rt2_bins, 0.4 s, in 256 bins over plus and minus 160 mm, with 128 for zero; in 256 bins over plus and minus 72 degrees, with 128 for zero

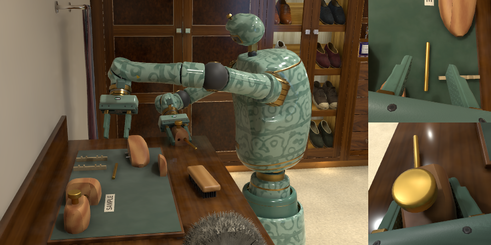R 428 196 17, -21 84 -51, 97 23 -1, 55. L 656 459 130, 10 54 -84, 98 -20 -1, 50. Base. Camera 599 1671 499, -12 -96 -27, -99 12 1

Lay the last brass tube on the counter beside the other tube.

0 128 128 128 128 128 128 150 138 135 118 128 127 142 138 128 128 128
